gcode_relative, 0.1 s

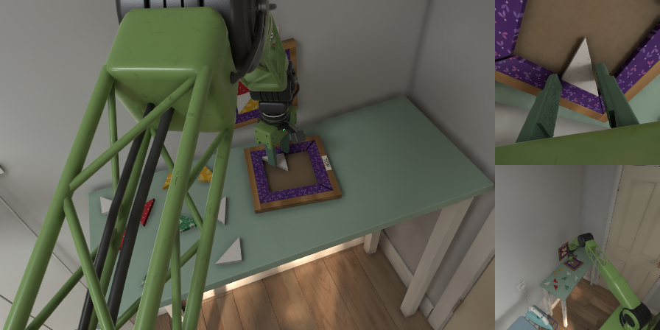R 1026 -206 20, 0 0 -100, -77 63 0, 45. Base. Camera 333 -200 759, 67 8 -74, -2 -99 -12

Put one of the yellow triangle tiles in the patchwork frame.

G91 G1 X-1.0 Y8.5 Z8.3 A0.0 B0.0 C-0.5 S52.6
